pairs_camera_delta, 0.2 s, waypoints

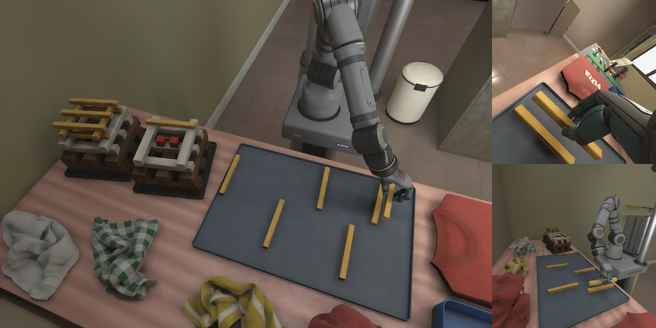R 387 81 823, 3 61 79, 91 31 -27, 11, tips 13 27 104, 18 50 105, 3 51 105. Base. Camera 790, -3 -60 -80

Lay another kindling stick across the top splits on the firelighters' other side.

position x=-64 y=-19 z=-17 rotation rx=+0.6 ry=+4.5 rz=+5.4 grip=-11 thumb thumb_x=+4 thumb_y=+15 thumb_z=-5 index index_x=-1 index_y=-11 index_z=-4 middle middle_x=+0 middle_y=-5 middle_z=-2 | base forward=+0 left=+0 turn_left=+0.0
